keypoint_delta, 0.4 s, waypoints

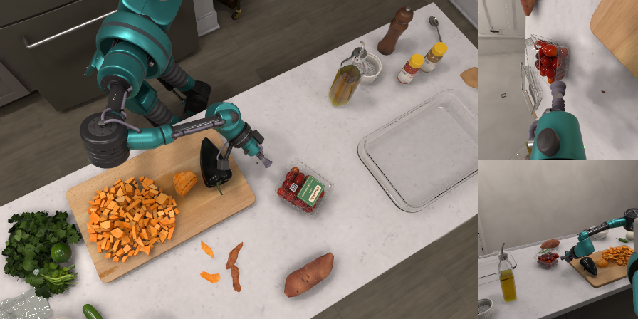R 83 956 351, 67 57 -47, -64 77 3, 40. Camera 1031, 1 93 36, 100 -1 0

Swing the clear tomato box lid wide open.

R539508476500500501500500501
